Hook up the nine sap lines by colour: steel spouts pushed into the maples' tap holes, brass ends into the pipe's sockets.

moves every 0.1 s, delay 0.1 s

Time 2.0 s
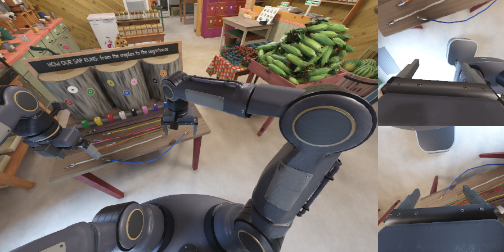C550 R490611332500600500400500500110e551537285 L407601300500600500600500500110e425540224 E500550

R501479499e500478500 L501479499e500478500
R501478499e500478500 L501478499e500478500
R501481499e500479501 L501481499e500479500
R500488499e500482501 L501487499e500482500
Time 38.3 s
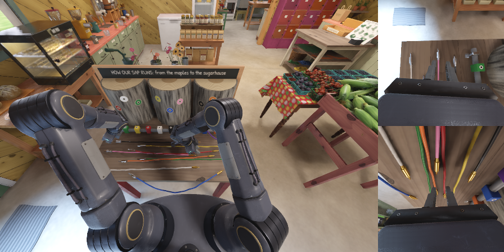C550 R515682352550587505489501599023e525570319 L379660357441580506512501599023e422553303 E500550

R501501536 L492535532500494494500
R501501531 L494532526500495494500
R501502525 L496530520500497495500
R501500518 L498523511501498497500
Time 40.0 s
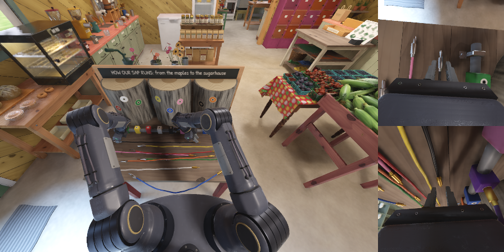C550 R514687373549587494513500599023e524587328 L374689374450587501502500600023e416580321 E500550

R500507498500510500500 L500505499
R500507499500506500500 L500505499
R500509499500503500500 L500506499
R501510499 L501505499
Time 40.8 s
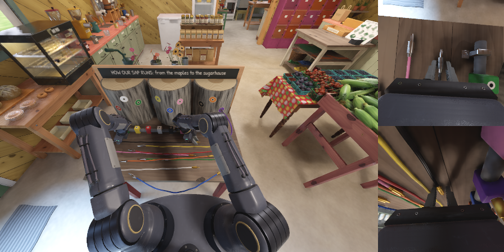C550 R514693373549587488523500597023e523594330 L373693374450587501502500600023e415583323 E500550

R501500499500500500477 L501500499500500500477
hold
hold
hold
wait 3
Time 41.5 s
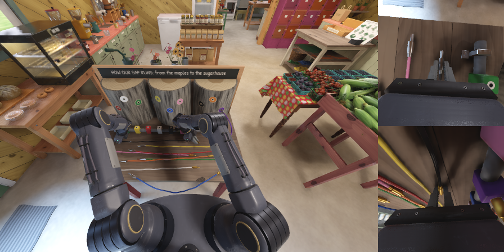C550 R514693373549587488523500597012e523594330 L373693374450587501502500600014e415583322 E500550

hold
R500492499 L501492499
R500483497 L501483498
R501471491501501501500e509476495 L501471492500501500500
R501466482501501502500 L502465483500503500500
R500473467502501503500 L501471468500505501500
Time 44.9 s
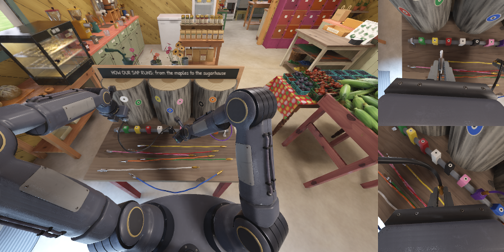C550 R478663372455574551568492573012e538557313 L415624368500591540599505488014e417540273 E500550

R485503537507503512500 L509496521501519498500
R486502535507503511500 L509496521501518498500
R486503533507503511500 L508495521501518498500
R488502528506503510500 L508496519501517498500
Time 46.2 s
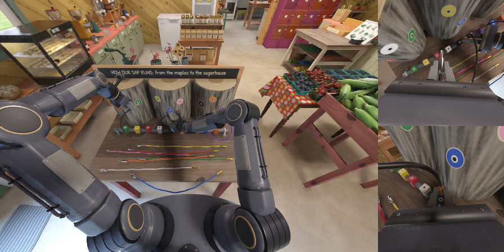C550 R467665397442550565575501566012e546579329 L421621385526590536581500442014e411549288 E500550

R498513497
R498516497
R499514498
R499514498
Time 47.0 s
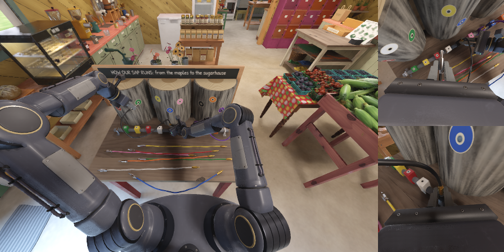C550 R466675397442549565575500566012e545587332 L421621385526590536582500442014e411549288 E500550

R502522495495499497500
R503525494494499496500
R504529493493499495500e490508502
R504527493e489505501
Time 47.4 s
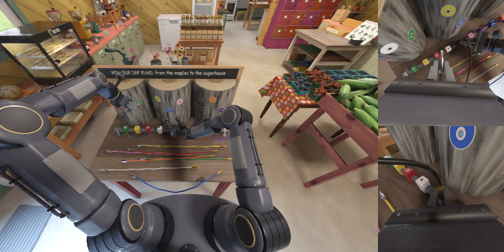C550 R466677398442549565575500566012e545590334 L421621385526590536582500442014e410549289 E500550

hold
hold
hold
R502512496496500498500
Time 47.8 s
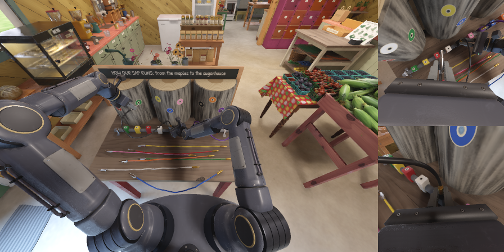C550 R466678398442549565575500566012e544590334 L421622386526590536582500442014e410549289 E500550

R501500498499500500500
R501498499500500501500
R501497499500500500514
R501498499
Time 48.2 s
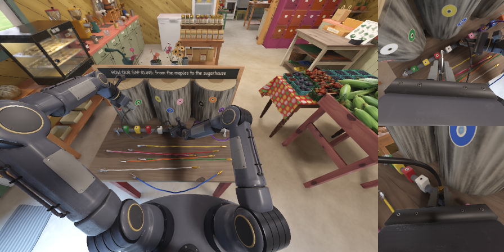C550 R466678397442549565575500566012e545590333 L421621385526590536582500442014e411549288 E500550

hold
R501499499
R501500498
R503498496
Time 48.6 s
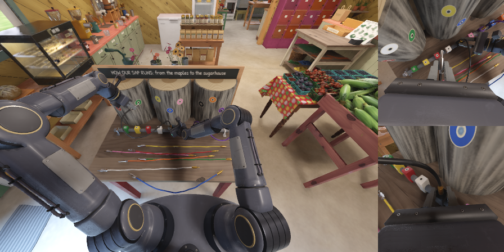C550 R466678397442549565575500566026e545590333 L421621385526590536582500442014e411549288 E500550

R506495493
R510492489
R512489486500500500497
R510486488
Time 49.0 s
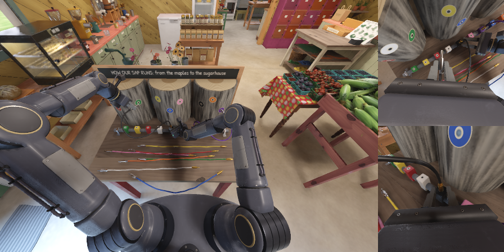C550 R469676393442549565575500566026e547587332 L421621385526590536581500442014e411549288 E500550

R507482492e505483493
R507475492e506476489
R509467489e508470485
R512458486e512464480
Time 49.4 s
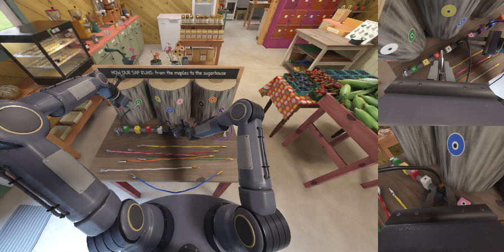C550 R472667390442549565575500566023e550579329 L421621385526590536582500442014e411549288 E500550

R514456485e514462476 L503498499
R515456480499499499500e513460471 L509499500
R516462474498498497500 L518499502
R518475464496497493500 L530499504501501500500
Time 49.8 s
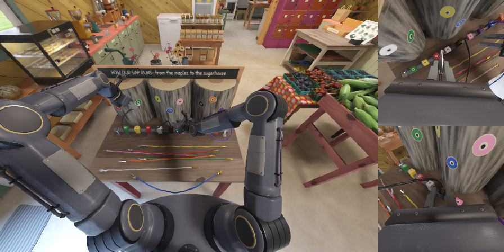C550 R477649383442551564574500567023e555563319 L424621385526590536582500442014e411549288 E500550

R520489456495496489500 L540499506
R520498451494495488500 L548499508501501499500
R519502450493495488500 L552499508501502499500
R519503450493495487500 L553499509
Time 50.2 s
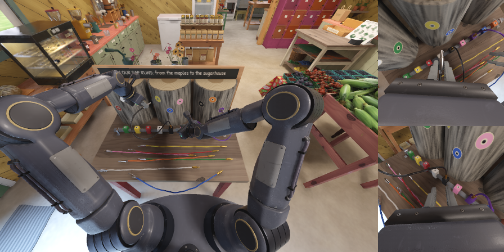C550 R485645365447563557570494571023e557548304 L440621389527589536581500441014e415548291 E500550

R519503450493494487500 L555499509501502499500
R518502454493495488500 L554498509
R516502461494496490500 L553498509502501499500
R512501471496497492500 L553499508502501499500
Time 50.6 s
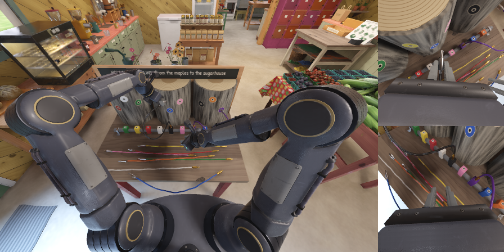C550 R493646345455577546563490577023e554539288 L463621393529589536579500439014e423549298 E500550

R508501481497498494500 L553499509502502499500
R504501490 L553499509
L554500509501502499500
R501500499 L552506510
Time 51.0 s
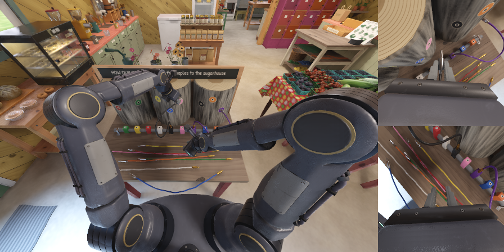C550 R496646338460581543560489579023e551535280 L485621397530588537578500437014e433551305 E500550

L548513511501501499500
L541525511
L534534511501501499500
L523539511
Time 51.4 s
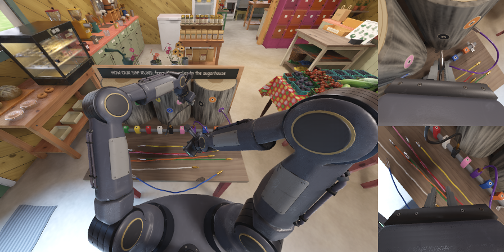C550 R496646338460581543560489579023e551535279 L504629402531587537577500436014e446557314 E500550

L514537509
L508530506501500500500
L504518503
L501508501
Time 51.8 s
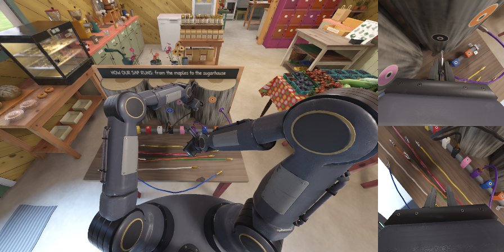C550 R496646338460581543560489579023e551535279 L511644406532587538577500436014e452566321 E500550

hold
L499499499
hold
hold
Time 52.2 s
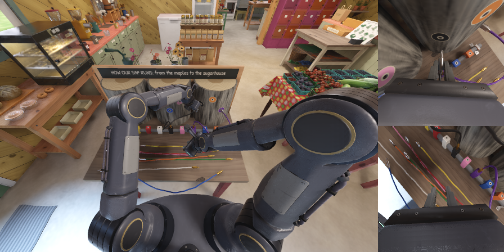C550 R496646338460581543560489579023e551535279 L511645406532587538577500436014e453566321 E500550

hold
hold
hold
R499499499 L499499499
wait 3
L502499505
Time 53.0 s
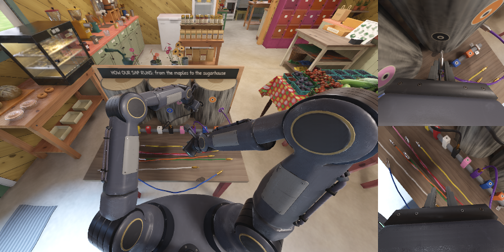C550 R495646338460581542560489579023e551535279 L510645406532587538577500436014e452566321 E500550

L505499512
L507499514500501500500
L507499512
L507499510
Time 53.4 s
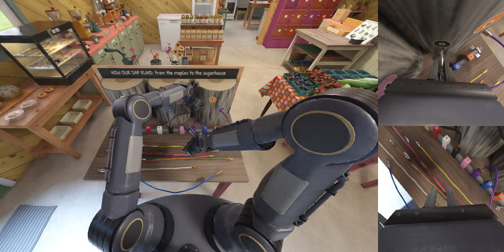C550 R495646338460581542560489579023e550535279 L513644411532587538576500435014e455571324 E500550

L508499509
L509499509
L509499510
L510497511502500498500
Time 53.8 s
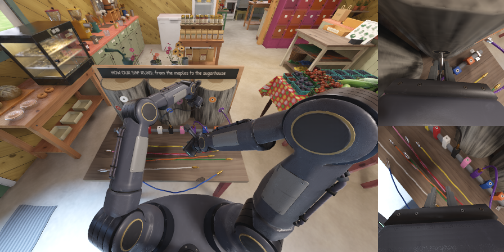C550 R495646338460581543560489579023e550535279 L516645415532587537576500435014e459575326 E500550

L512496511504500497500
L513495511505500497500
L515494513505500496500
L513493510
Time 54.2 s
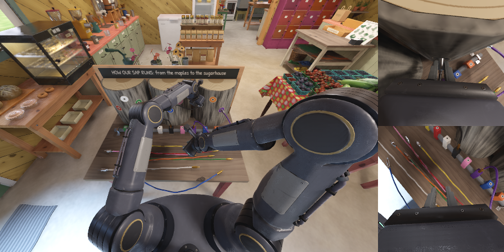C550 R496646339460581543560489579023e551535280 L519645418533587538576500435014e463579329 E500550

L512493510505500496500
R502500500
hold
L511494508
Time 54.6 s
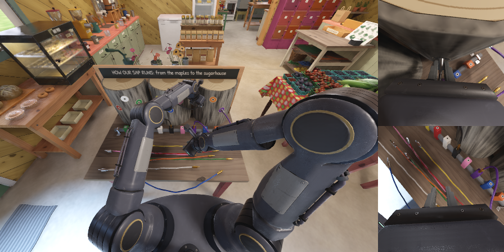C550 R496646339460581543560489579023e552535281 L519645419533587538576500435014e464580329 E500550

R503501500499499500500 L506497503503500498500
R505501499 L500499498500500500500
R506502499499499499500 L500500497
R506503497498498499500 L500500497500500500512
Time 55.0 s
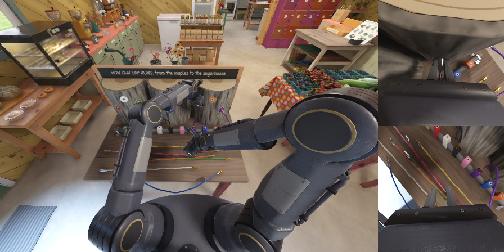C550 R496646338459582541560489580023e552535280 L518645418532587538576500435014e462579328 E500550

R507504496498497498500
R509504496497496498500 L502500498
R510505495497496498500
R511506495496496498500 L500498499
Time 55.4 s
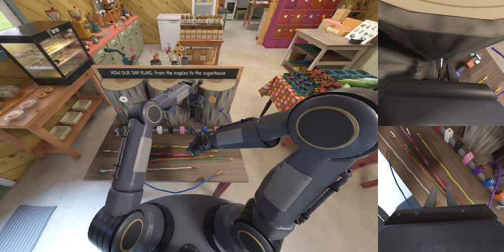C550 R500649337460584536555491583023e555536282 L518645417532587538576500435026e462579328 E500550

R513507495496495497500 L498495497
R514507495496494497500 L497492496500500499497
R514507495496494496500e513505507 L495487494
R514508495496494496500e511505507 L493482492
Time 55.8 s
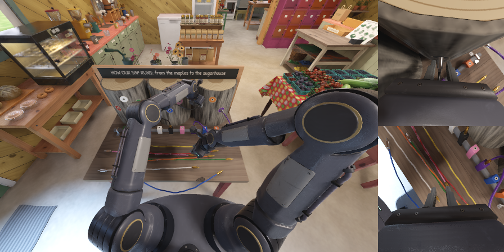C550 R506652335461588527548494588023e560538284 L517642416533586538576500435026e460576327 E500550

R514508495496495496500 L489472487
R515508495496495496500 L485462482
R514507495496495495500 L482457478
R515507496497494495500 L479455476500499501500
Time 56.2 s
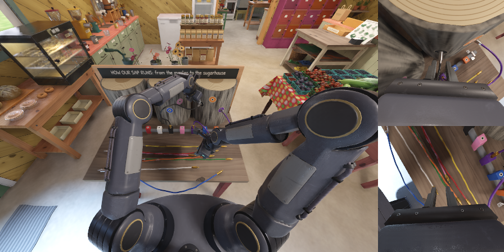C550 R511655333464591520542496591023e562538285 L512630411533586538576500435023e456568322 E500550

R514507496497494495500 L472462472500494501500
R515507496497495495500 L465471469500490500500
R514506496498496494500 L460484466500486500500
R514506497498495494500 L456492465500483500500
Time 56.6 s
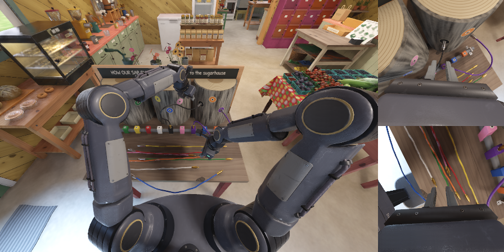C550 R517658332470594513534498594023e563539287 L500616399529586542582500443023e446553310 E500550

R514506497498495494500 L456497464500482500500
R515506498498496494500 L456499465501482500500
R514506498498496493500 L455499464501482500500
R514506498498496493500 L456499464500482500500
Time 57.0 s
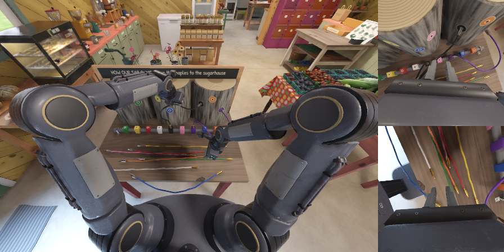C550 R524661332477597509527498596023e562540288 L482615385517585549594500466023e439541292 E500550

R514506497498496493500 L455500464500481500500
R514505498499496493500 L457501464500481500500
R513505498499496493500 L459503465500481500500
R513505498499496493500 L462506467500481501500
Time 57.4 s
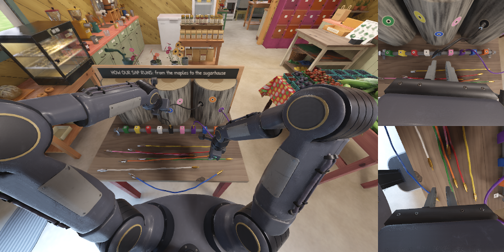C550 R530664331488599505521498598023e558540290 L461616369502585553600500496023e431535272 E500550

R514505498499496493500 L467509470500480501500
R513504499499497493500 L472510473500481501500
R513503499499497493500 L475513475500481500500
R513503499499497492500 L477515476500480500500
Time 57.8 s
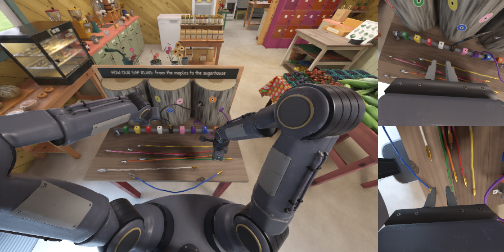C550 R536666331498600503515498599023e554540292 L448620357487585551597500524023e427534264 E500550

R513504499499497492500 L478516476500480500500
R512504499499498493500 L480516476499481500500
R512503499499498493500 L479518475499480500500
R513502499499498492500 L480518476500480500500
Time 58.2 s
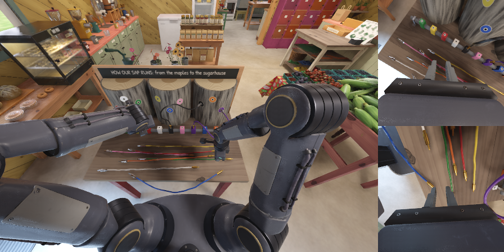C550 R540667331507600501512498599023e551541293 L441627349475585546588500547023e427534262 E500550

R512502499499497492500 L480518477500481500500
R512503499499497492500e490502505 L481520478500481500500
R512502499500498492500 L482524480500481500500
R512502499500498492500 L483530483499480500500
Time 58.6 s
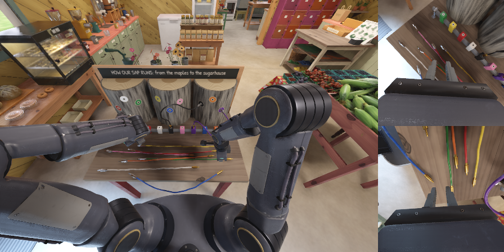C550 R546669331520598501508498600023e545542295 L431637339462585536569500572023e429534265 E500550

R511502499499498493500 L484534486499481500500
R511501500499498492500 L485539489500481500500
R511501500500499492500 L487544492500481499500
R511501499500499492500 L487548494500480499500e528518556
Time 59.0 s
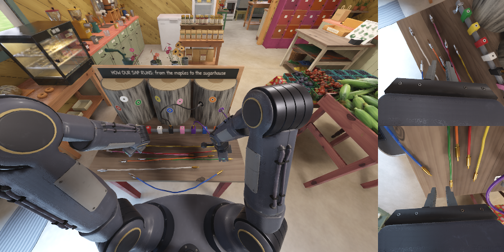C550 R551669331531595500505498600023e539544296 L425654334454586523546501589023e440536282 E500550

R511501499499499493500 L488550498500481499500
R511500499499498493500 L489551504500481499500
R510500500499498493500 L491545517500484499500
R509500499499499493500 L493537530501487499500
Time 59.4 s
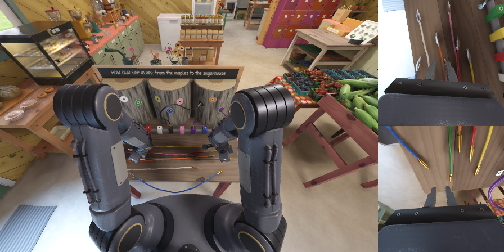C550 R555670331540592500503499600023e535545297 L420672335450586511523501597023e448545300 E500550

R507500499500499494500 L496524542501492499500
R507500499500499495500 L499513549500496499500
R506500499500499496500 L500506550
R505500499500500497500 L501503544
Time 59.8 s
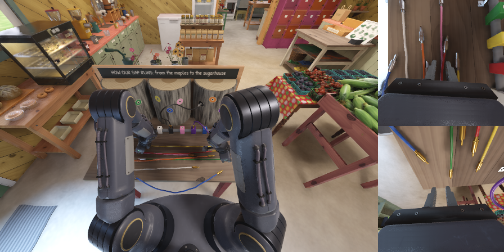C550 R558670331547588500501499600023e530547298 L419682354450587506513501599023e448559316 E500550

R504500498499500498500 L501501534
R503500498499500498500 L501500522e494510508
L500499511e495506504
hold
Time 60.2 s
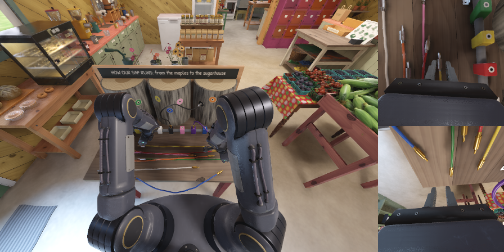C550 R559670330550587499501500600023e528548299 L419683366450587506513501599023e445565321 E500550

hold
L501499499
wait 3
R500500500
R500501502500499500500e504502505
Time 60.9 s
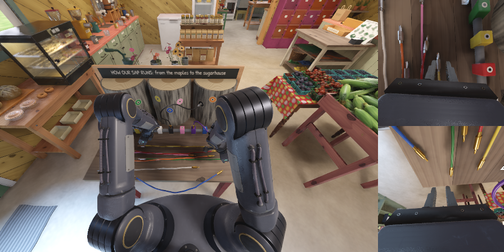C550 R559670331550587499501500600023e528548299 L419683367450587506513500599023e445566321 E500550

R499504504498498499500e507505511
R498508508496497499500e511509517
R497511513495496498500e515513522
R496513517496496498500e521516526
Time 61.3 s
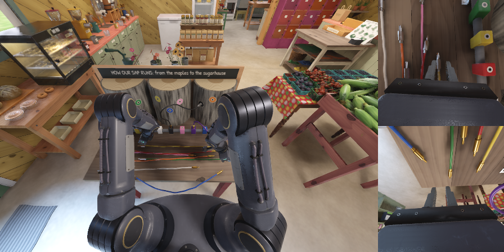C550 R558672333551586498498503600023e530550303 L419683367450587506513500599023e445566321 E500550

R495515521496496499500e527520529
R495515524497497500500e531522529
R496514528499498501500e535525528
R497512530501499501500e538525524
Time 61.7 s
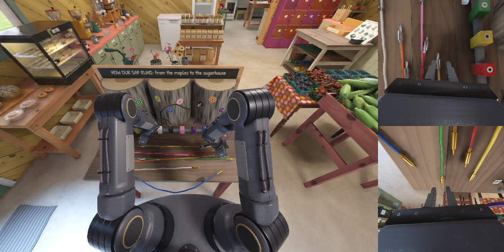C550 R556678341553585495493510599023e541558314 L419683367450587506513500599023e445566321 E500550

R500510531503501501500e539527521
R502506531504503501500e538526517
R505502528505504501500e534522512
R507501524505504501500e530520508
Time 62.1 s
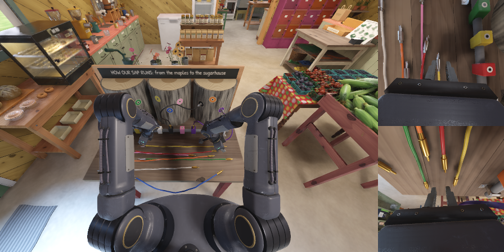C550 R556683356551586497495506600023e560571323 L419683367450587506513500599023e445566321 E500550

R508500518504504501500e524516505
R507499512503503501500e517511503
R504498506502502501500e508505501
Re502503501
